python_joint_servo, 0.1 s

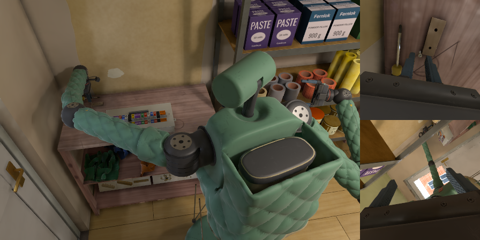R joints -48 29 68 134 -30 76 -133, 282 -516 273, 50 86 5, -31 23 -92, 110. L joints 86 43 -98 54 94 -79 -93, 982 531 45, 0 0 -100, -97 23 0, 24. Torso joints 694. Base. Camera -461 454 1139, 66 -26 -71, -38 -92 -2
right.servo_j([-0.830, 0.503, 1.191, 2.331, -0.523, 1.335, -2.313])
right.gripper.move(0.110)
left.servo_j([1.499, 0.758, -1.712, 0.951, 1.637, -1.383, -1.616])
left.gripper.move(0.024)
torso.move(0.694)
base.move(0.000, 0.000, 0.000)

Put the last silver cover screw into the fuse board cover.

left.servo_j([1.481, 0.752, -1.706, 0.941, 1.633, -1.369, -1.624])
left.gripper.move(0.021)
